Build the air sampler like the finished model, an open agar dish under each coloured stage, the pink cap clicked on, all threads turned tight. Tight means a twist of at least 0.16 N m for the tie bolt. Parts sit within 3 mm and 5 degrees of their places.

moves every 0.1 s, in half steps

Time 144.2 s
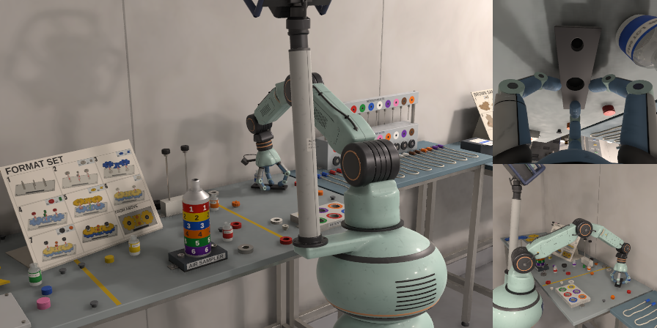C516 R524664767521598494572489569041t500470633i524516633m479513631e545563701

R500468500i498495498
R500466500
R500468500
R500476500
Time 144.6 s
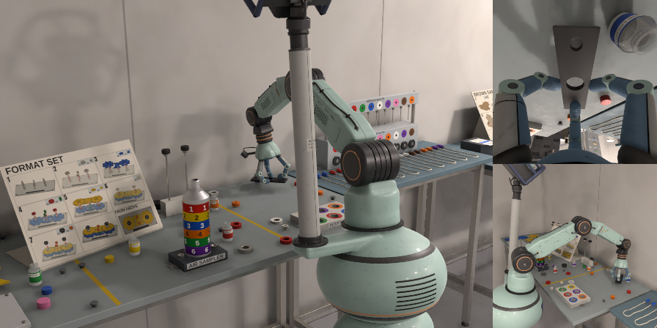C516 R524657767521598494572489569041t500470633i525516633m479513631e546560699

R500484500
R500492500
hold
hold
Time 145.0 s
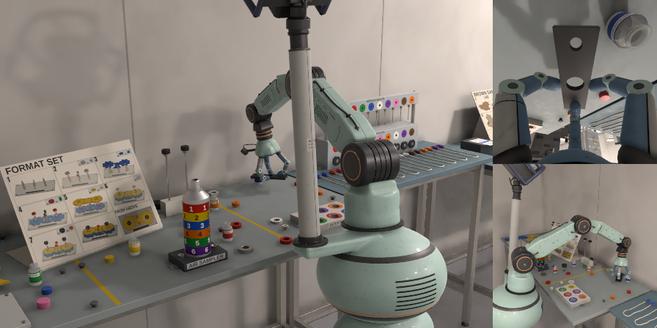C516 R524655767521598494572489569041t500470633i525516633m479513631e546559699

R495486481500496500500
R492470457500490500500
R487454434500488500500
R485444419500488500500
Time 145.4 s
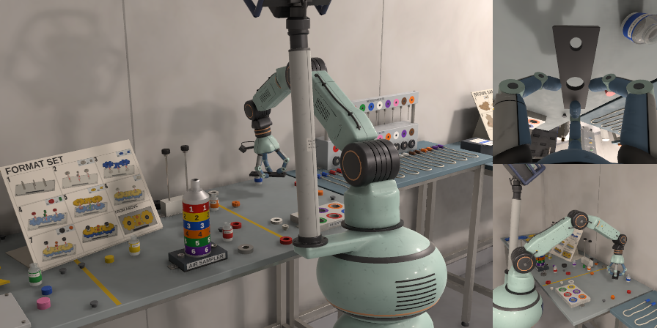C516 R523649758521598496568489573041t500470633i525516633m479513631e546549693

R481438413500488500500
R481436411498490499500
R481436411498490499500
R481436411498488499500
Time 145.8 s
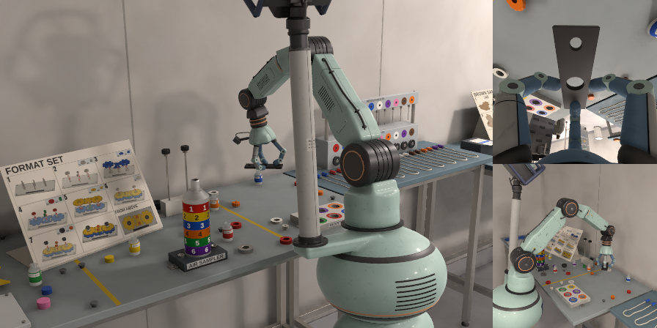C516 R519636740521598498561488578041t500470633i525516633m479513631e548533678

R481438411498488499500
R481438411498490499500
R481436411498490499500
R481436411498488499500i498495499
